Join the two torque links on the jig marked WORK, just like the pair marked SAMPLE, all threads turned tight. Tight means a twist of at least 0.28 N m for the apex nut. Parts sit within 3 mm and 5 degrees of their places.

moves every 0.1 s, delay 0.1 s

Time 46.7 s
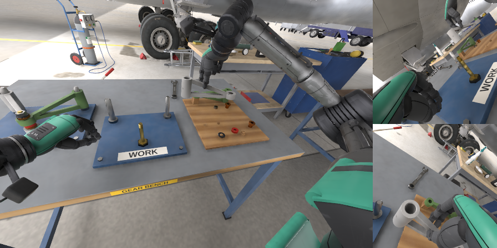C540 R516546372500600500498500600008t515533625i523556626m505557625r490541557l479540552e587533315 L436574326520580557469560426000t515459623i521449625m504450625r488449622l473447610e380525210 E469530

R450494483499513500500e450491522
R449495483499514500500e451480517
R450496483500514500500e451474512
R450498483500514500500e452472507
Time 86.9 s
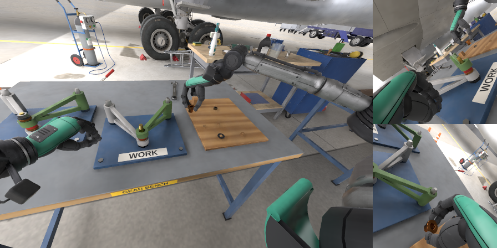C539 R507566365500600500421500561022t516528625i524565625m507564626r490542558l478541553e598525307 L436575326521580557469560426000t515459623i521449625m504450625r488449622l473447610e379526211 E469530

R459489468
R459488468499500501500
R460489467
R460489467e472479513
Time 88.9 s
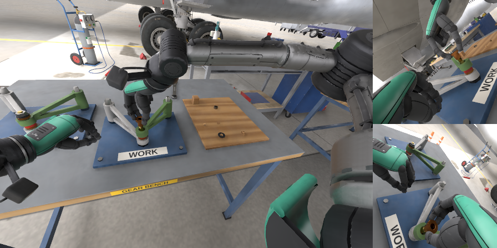C540 R470562335500600500422500563021t516528625i523565625m506564626r490543556l478542551e575509318 L436574326520580557469560426000t515459623i521449625m504450625r488449622l473447610e379526210 E469530

R501507499
R499504500
R497503501
R498503501
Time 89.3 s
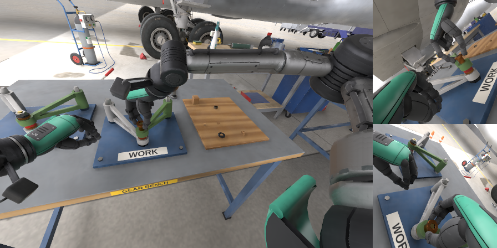C540 R470565335500600500422500563021t516529624i523565625m506564626r490543556l478542551e575510319 L436574326520580557469560426000t515459623i521449625m504450625r488449622l473447610e379526210 E469530

R500504500
R501505500
R500506500
R500504500
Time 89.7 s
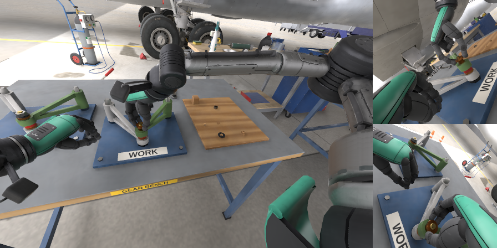C540 R470567335500600500422500563021t516528625i523565625m506564626r490543556l478542551e574511319 L436574326520580557469560426000t515459623i521449625m504450625r488449622l473447610e379526210 E469530

hold
hold
R500501500
Rt499508498i500497499m500496498
R500500500t500503500i500499500m500499500
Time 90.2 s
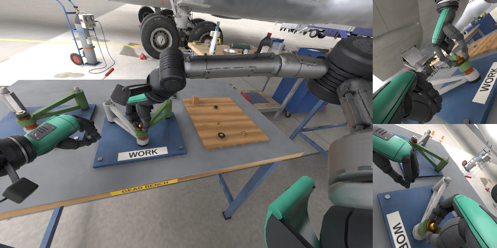C539 R470568335500600500422500563021t516528625i523565625m506564625r490543556l478542551e574511319 L436574326520580557469560426000t515459623i521449625m504450625r488449622l473447610e379526210 E469530

R500499500t500499500i500501500m500501500
Rt500499500i500502500m500502500
R500498500t500499500i500502500m500502500
R500493499t500498500i500503500m500503500
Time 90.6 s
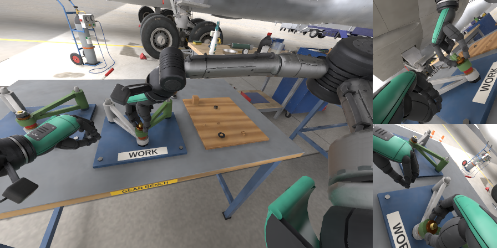C540 R470568335500600500422500563025t516526625i524566625m506566625r490543556l478542551e574511319 L436574326520580557469560426000t515459623i521449625m504450625r488449622l473447610e379526210 E469530

R500486499t500495499i500506500m500507500r500499501l500499501e502492497
R500481500t500490500i500512501m500512500r500499504l500500503
R500480500t500486500i500516501m500515500l500499504
R500487500t500483500i500519501m500517500r500499503l501498506
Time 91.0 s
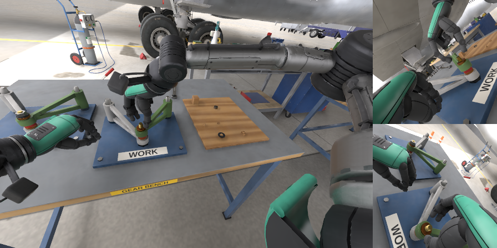C540 R470562335500600500422500563040t516519625i524575625m506575626r490541559l478541553e574509318 L436574326520580557469560426000t515459623i521449625m504450625r488449622l473447610e379526210 E469530

R500494500i500512500r500499506
Ri500505500r500499505l500500502
Rl500500502
hold
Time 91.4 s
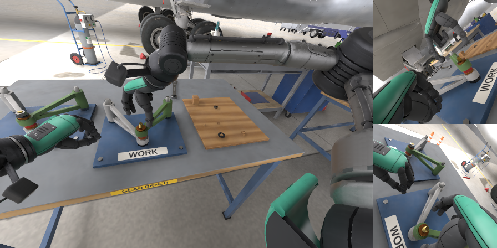C540 R470560335500600500422500563069t515505624i524589626m506589625r490540565l478540558e574508318 L436574326520580557469560426000t515459623i521449625m504450625r488449622l473447610e379526210 E469530

Rt500498500i499503500m500495499
Rt499493500i496508500m499478490
Rt500487500i494513499m499462473
Rt500486499i494513498m500462459
Rt500490498i495508498m502477460r500500501
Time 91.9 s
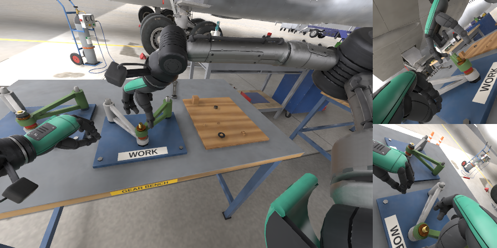C540 R470560335500600500422500563069t515498625i520597626m504567615r490540565l478540559e574508318 L436574326520580557469560426000t515459623i521449625m504450625r488449622l473447610e379526210 E469530

hold
Rm500498490
Rt500499500m500499497
hold
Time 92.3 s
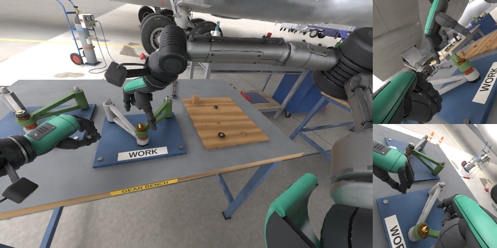C540 R470560335500600500422500563071t515488623i515605624m506544576r490540566l478540559e574508318 L436574326520580557469560426000t515459623i521449625m504450625r488449622l473447610e379526210 E469530

hold
R512502502t500507502i500498501
R524504505500501500500t500512502i500493502
R537506508t500511501i500489501
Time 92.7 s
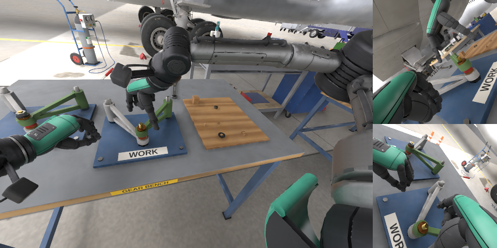C540 R473560335500600500422500563068t515491624i515604624m506543575r490540566l478540559e576509318 L436574326521580557469560426000t515459623i521449625m504450625r488449622l473447610e380526210 E469530

R546507510500502500500t500510500i500488501
R550508511500502500500t500508496i500489495
R550508512500502499500t500510490i500489488
R549508512500502499500t501512483i501488483
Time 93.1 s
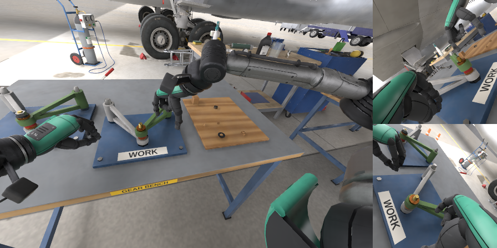C540 R492564340499600500424499565046t515505623i515588623m506543575r490540566l478540559e592519310 L436574326520580557469560426000t515459623i521449625m504450625r488449622l473447610e379526210 E469530

R549507511t500509485i500493488
R550507511500502499500t500504492i500496493
R550508511t499501499i499500500
R549508511500502499500t500504500i500496499m500500498r500500498l501500499e519530466
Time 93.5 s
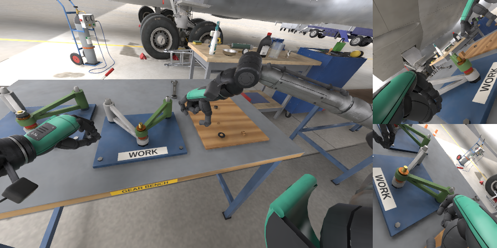C540 R512567345500600500426500567030t516515608i516578608m506543575r490540566l478540559e606531297 L436574326521580557469560426000t515459623i521449625m504450625r488449622l473447610e379526210 E469530

R549508512500502500500t500501500i500499500m500500499r500500499l501499500
R547509511500502500500t501503499i501497499m500500498r500500499l501500499
R545513510t500499499i500501499m500500501r500500501l500500501
R533521507500501499500t500499499
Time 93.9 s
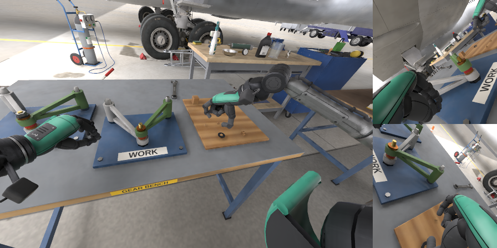C540 R533571349499600500427499569027t516517608i516576608m506543573r490540565l479539559e613543283 L436574326520580557469560426000t515459623i521449625m504450625r488449622l473447610e379526210 E469530

R520527505e503512484
R509526502
R503519501
R500511500
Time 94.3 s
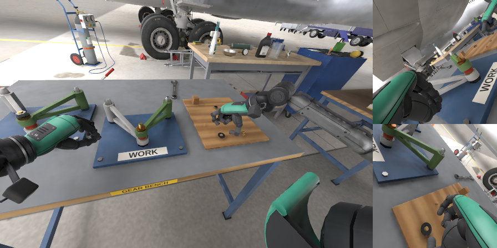C539 R540581351500600500428500569029t516516607i516577607m506543574r490540566l478539560e615548275 L436574326520580557469560426000t515459623i521449625m504450625r488449622l473447610e379526210 E469530

hold
hold
hold
R500506499t501505499i501495500
R500512499
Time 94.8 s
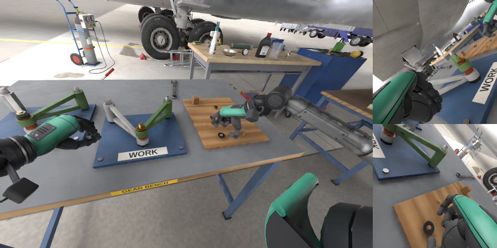C539 R540583351500600500428500569029t516516607i516577607m506543574r490540566l478539560e615548275 L436574326520580557469560426000t515459623i521449625m504450625r488449622l473447610e379526210 E469530

R500513499
R500509500t500503500i500495500
R500505500i500495500
Ri500495500
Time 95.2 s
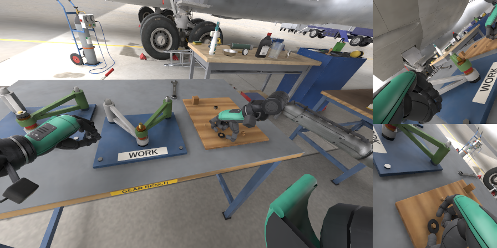C539 R540588351500600500428500569021t517521606i517572607m506543574r490540566l478539560e616548274 L436574326520580557469560426000t515459623i521449625m504450625r488449622l473447610e379526210 E469530

Rt500502500i500495500
Rt501504500i501495500
Ri501495500
Rt501504500i501495500
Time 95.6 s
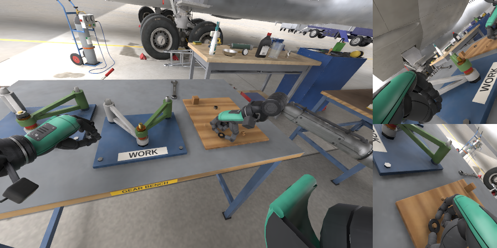C539 R540588351500600500428500569015t517524606i517566608m506543574r490540566l478539560e616548274 L436574326520580557469560426000t515459623i521449625m504450625r488449622l473447610e379526210 E469530

Rt500499500i500499500
Rt500502499i500497498m500500498r500500498l501500499
Rt500503499m500500497r500500497l501500497
R500499500t500505498i500496498
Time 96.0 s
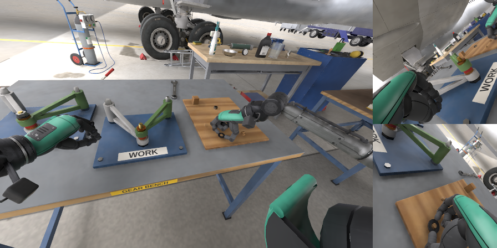C539 R540588351500600500428500569013t517525606i518564608m506543574r490540566l479539560e616548274 L436574326520580557469560426000t515459623i521449625m504450625r488449622l473447610e379526210 E469530

R497491499t500504499m500500497r500500497
R492483498m500500497r500500497l500500498
R477480495500499500500i501495498m500500497l500500498e496493517
R461481492500497500500t500502498m500500497r500500497l500500498e494486527
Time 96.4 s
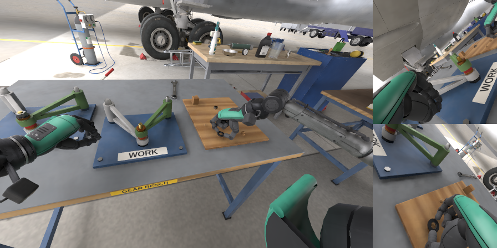C539 R539585350500600500428500569012t517527607i518564608m506543570r490540562l479539556e615547275 L436574326520580557469560426000t515459623i521449625m504450625r488449622l473447610e379526210 E469530

R453483490500496500500t500500499i501497499r500501498l500501498e489482534
R451484489500497500500t500502499i500496499m500501499
R452484489500497500500l500501500
R452485488500496500500t500502501i500499501m500500507r500500507l500499506
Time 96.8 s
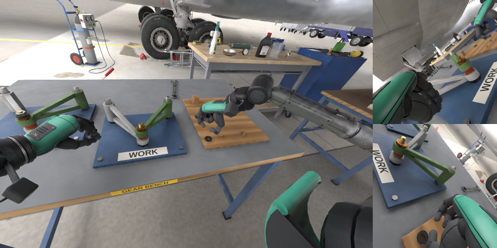C540 R521577347500600500425500566009t517528606i518561607m506543567r490541559l478540554e611540288 L436574326520580557469560426000t515459623i521449625m504450625r488449622l473447610e380526210 E469530

R452484489500496501500t500504501i500496501
R452484489500497501500t500505501
R452483489500497501500t500505500i500495500
R465488492500497501500t500504500i501495500
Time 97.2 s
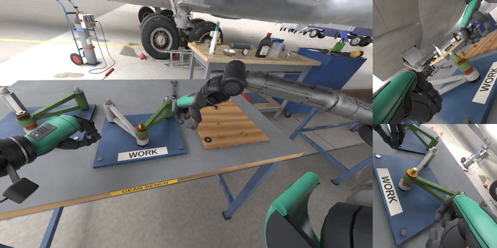C539 R501571342501600500422500562003t517532607i518558608m506543573r490540566l478539559e601526303 L436574326520580557469560426000t515459623i521449625m504450625r488449622l473447610e379526210 E469530

R484495496t500503500i501495500
Rt500503500i500496500
Rt500503500i500497500
Rt500503500
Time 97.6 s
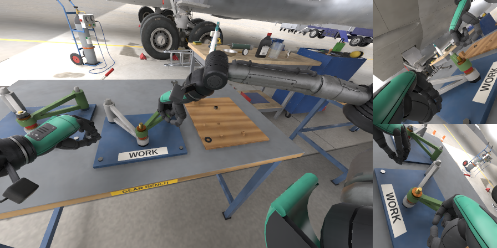C539 R491568340500600500420500560000t517536607i519552608m506543574r490541566l478539560e595520309 L436574326520580557469560426000t515459623i521449625m504450625r488449622l473447610e380526210 E469530

Rt500504499
Rt500500499i499504499
R507497501500501500500t500494500i499510499
R516496502500503500500t500488500i498515500
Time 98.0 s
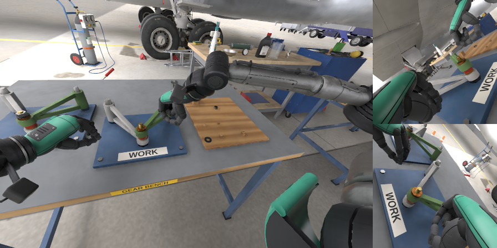C539 R492568340500600500420500560000t517539607i519552608m506543574r490541566l478539560e595521309 L436574326520580557469560426000t515459623i521449625m504450625r488449622l473447610e380526210 E469530

R530501504500506500500t499483500i498517500
R542509506500509500500t499487501i498513500
R549515507500510500500t499491501
R549516507500510499500t500497500
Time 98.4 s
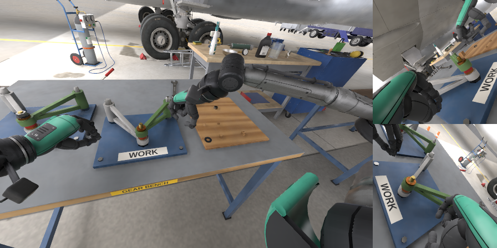C539 R503569342499600500426500567018t517523607i517571608m506543574r490541566l478539560e603528301 L436574326521580557469560426000t515459623i521449625m504450625r488449622l473447610e380526210 E469530

R547517506500509499500i500501500
R542519506500509499500e515527466
R531523504500506499500
R517525502500503499500
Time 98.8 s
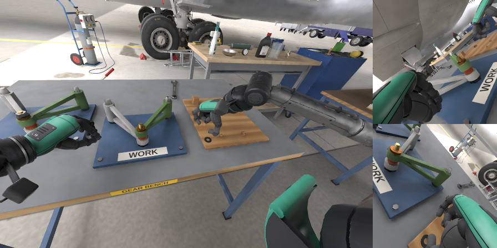C539 R523577345500600500435500576023t517520607i516573608m506543574r490541566l478539560e612540286 L436574326521580557469560426000t515459623i521449625m504450625r488449622l473447610e379526210 E469530

R507524501
R502517500500501500500
R500509499
hold
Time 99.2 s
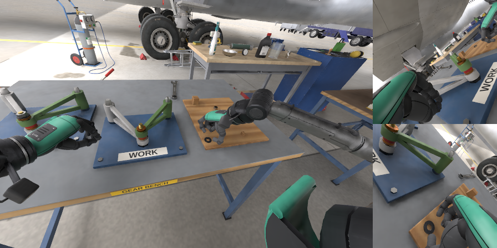C539 R527586345500600500438500578023t517520607i516574608m506543574r490541566l478539560e614543281 L436574326520580557469560426000t515459623i521449625m504450625r488449622l473447610e379526210 E469530

R500500500
hold
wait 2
R499503500
R498506500
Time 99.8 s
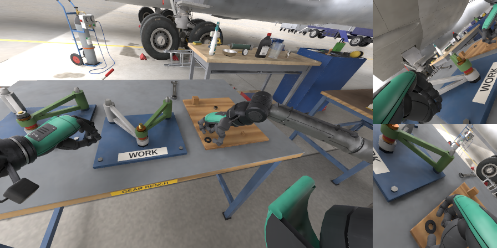C539 R527587345500600500438500578023t517520607i516574608m506543574r490541566l478539560e614543281 L436574326520580557469560426000t515459623i521449625m504450625r488449622l473447610e379526210 E469530

R499507500
R500506499
R500505499
R500504500
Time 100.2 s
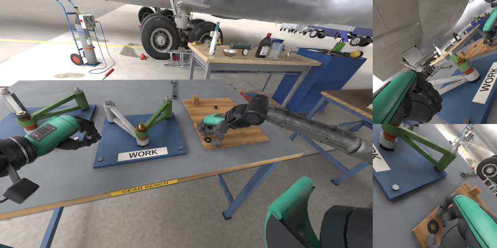C539 R527590345500600500438500578023t517520607i516574608m506543574r490541566l478539560e614543281 L436574326520580557469560426000t515459623i521449625m504450625r488449622l473447610e379526210 E469530

hold
R500501500
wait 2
Rt500505500i500496501
hold
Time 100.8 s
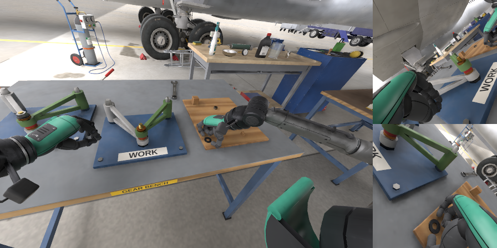C539 R527590345500600500438500578023t517520607i517573607m506543574r490541566l478539560e614543281 L436574326520580557469560426000t515459623i521449625m504450625r488449622l473447610e379526210 E469530

Ri500495501
Rt500503500i500495500
Ri500495500
Ri501495500
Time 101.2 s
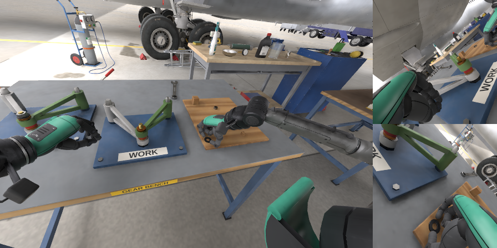C539 R527590345500600500438500578014t517526607i517568607m506543574r490541566l478539560e614543281 L436574326520580557469560426000t515459623i521449625m504450625r488449622l473447610e379526210 E469530

Rt501502500i501495501
Rt501503500i501496501
Rt500501499i500499499r500500499l501500499
Rt500503498i500497498m500500497r500500497l501500497
hold
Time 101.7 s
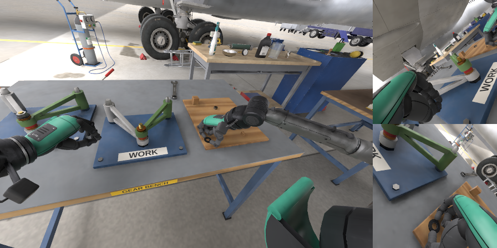C539 R527590346500600500438500578012t517526607i518565608m506543574r490541566l478539560e614543281 L436574326520580557469560426000t515459623i521449625m504450625r488449622l473447610e379526210 E469530

Rt500504499i500495499m500500497r500500497
Rm500500497r500500497l500500498
Rm500500497l500500498
Rm500500497r500500497l500500498
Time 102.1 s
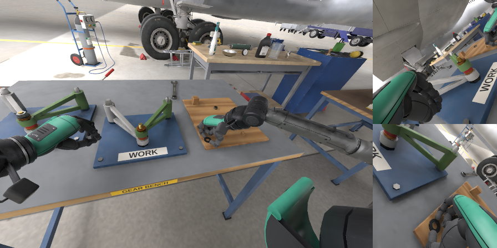C539 R527590345500600500438500578012t517527607i517565608m506543570r490540563l479539557e614543281 L436574326520580557469560426000t515459623i521449625m504450625r488449622l473447610e379526210 E469530

Ri501495498m500500497r500500497l500501498
hold
R500499500m500501498r500501498l500501498
R500496500
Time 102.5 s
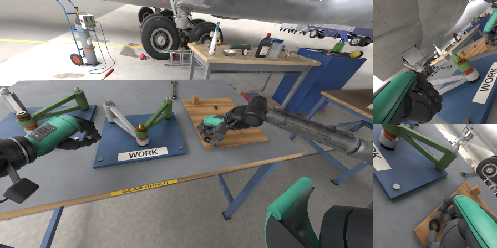C539 R527590345500600500438500578012t517527607i518565608m506543567r490540559l479540554e614543281 L436574326520580557469560426000t515459623i521449625m504450625r488449622l473447610e379526210 E469530

R500492500
R500490500t500504498m500500499r499501499
R500490499
R500490500
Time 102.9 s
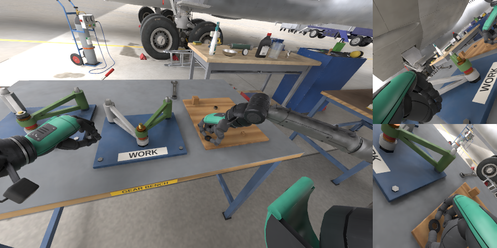C539 R527588345500600500438500578013t517527607i518565608m506544565r490541558l478541553e614542281 L436574326520580557469560426000t515459623i521449625m504450625r488449622l473447610e379526210 E469530

R500492500
hold
hold
hold
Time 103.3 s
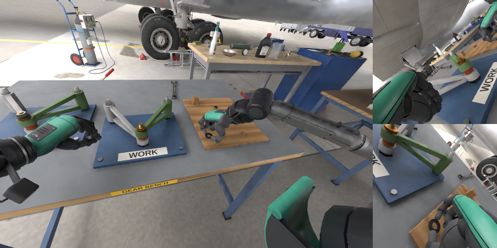C539 R527585345500600500438500578012t517527607i518565608m506544565r490542558l478541553e614542282 L436574326520580557469560426000t515459623i521449625m504450625r488449622l473447610e379526210 E469530

R494492499500499500500e497501506
R484485497500497500500
R468481495500495500500
R456481492500493500500
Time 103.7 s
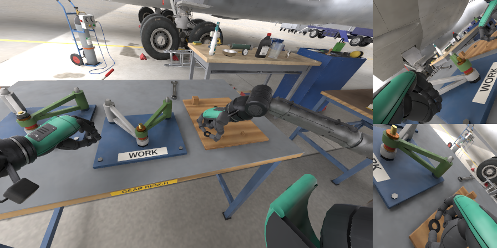C539 R524582345500600500436500577012t517527607i518565608m506544565r490542558l478541553e613542284 L436574326520580557469560426000t515459623i521449625m504450625r488449622l473447610e379526210 E469530

R449480491500492500500
R448481491500492500500
R448481491500492501500
R448480491500492501500
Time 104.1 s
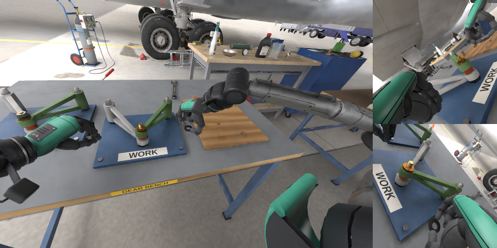C539 R504574341501600500429500570012t517527607i518565608m506544565r490542558l478541553e603528301 L436574326520580557469560426000t515459623i521449625m504450625r488449622l473447610e379526210 E469530

R448480490500492501500e458466529
R449481490500492500500
R451485491500493500500
R456491492500493501500
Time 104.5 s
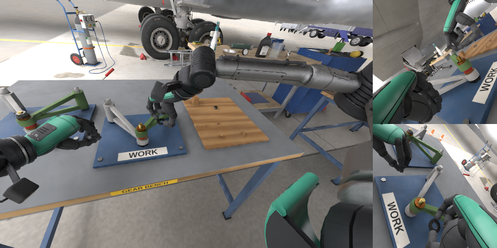C539 R482565338501600500421501561012t517527607i518565608m506544565r490542558l478541553e586514314 L436574326520580557469560426000t515459623i521449625m504450625r488449622l473447610e379526210 E469530

R473502495
R491510498500498501500
R500508500
hold
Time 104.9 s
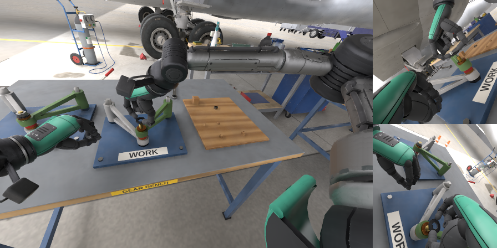C539 R470565335501600500417500556012t517527607i518565608m506544565r490542558l478541553e575510319 L436574326520580557469560426000t515459623i521449625m504450625r488449622l473447610e380526210 E469530

hold
R500500500
hold
hold
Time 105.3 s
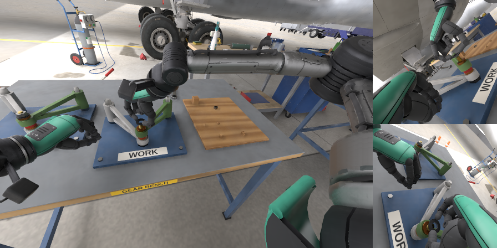C539 R470566335500600500417500556012t517527607i518565608m506544565r490542558l478541553e575511319 L436574326520580557469560426000t515459623i521449625m504450625r488449622l473447610e380526210 E469530

R501500501
hold
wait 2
R499500499
R499501498e498495499
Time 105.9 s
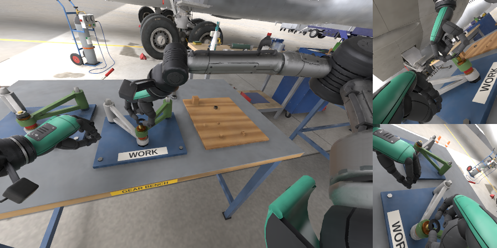C539 R470566336500600500417500556012t517527607i518565608m506544565r490542558l478541553e575511319 L436574326520580557469560426000t515459623i521449625m504450625r488449622l473447610e380526210 E469530

R499503498e498495499
R499503499e499501501
R500503500e500502501
R501502500
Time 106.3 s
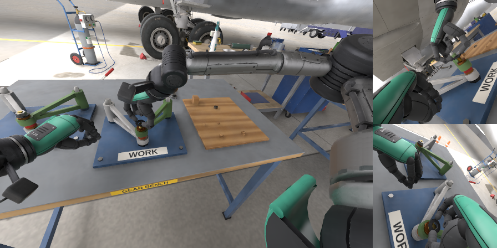C539 R469567335500600500417500556012t517527607i518565608m506544565r490542558l478541553e575510319 L436574326520580557469560426000t515459623i521449625m504450625r488449622l473447610e380526210 E469530

R501502499
hold
hold
R500500500
hold
